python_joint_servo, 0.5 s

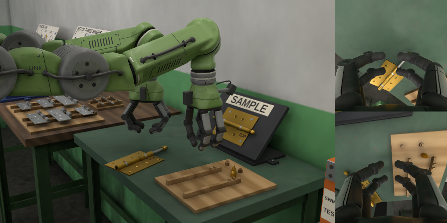R joints -3 7 64 35 133 129 -130, 586 -177 70, 4 -1 -100, -7 -100 1, 21, tips 18 -22 146, 18 15 146, -18 15 146, -18 -15 146. L joints -23 2 71 26 135 126 -63, 527 11 52, -1 1 -100, 75 -66 -1, 21, tips 18 18 130, 18 -18 130, -18 -19 131, -18 19 131. Torso joints 730. Base. Camera 25 -913 415, 50 82 -28, 85 -53 0
right.servo_j([-0.050, 0.115, 1.117, 0.603, 2.315, 2.253, -2.266])
right.gripper.move(0.021)
right.move_thumb(0.018, -0.022, 0.146)
right.move_index(0.018, 0.015, 0.146)
right.move_middle(-0.018, 0.015, 0.146)
right.move_ring(-0.018, -0.015, 0.146)
left.servo_j([-0.400, 0.041, 1.246, 0.462, 2.365, 2.192, -1.095])
left.gripper.move(0.021)
left.move_thumb(0.018, 0.018, 0.130)
left.move_index(0.018, -0.018, 0.130)
left.move_middle(-0.018, -0.019, 0.131)
left.move_ring(-0.018, 0.019, 0.131)
torso.move(0.730)
base.move(0.000, 0.000, 0.000)

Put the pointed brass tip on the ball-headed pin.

right.servo_j([0.033, 0.177, 1.065, 0.596, 2.331, 2.227, -2.211])
right.gripper.move(0.008)
right.move_thumb(0.018, -0.013, 0.144)
right.move_index(0.018, 0.006, 0.142)
right.move_middle(-0.018, 0.007, 0.142)
right.move_ring(-0.018, -0.006, 0.143)
left.servo_j([-0.410, 0.277, 1.046, 0.341, 2.451, 2.047, -1.376])
left.move_index(0.018, -0.018, 0.131)
left.move_ring(-0.018, 0.018, 0.131)
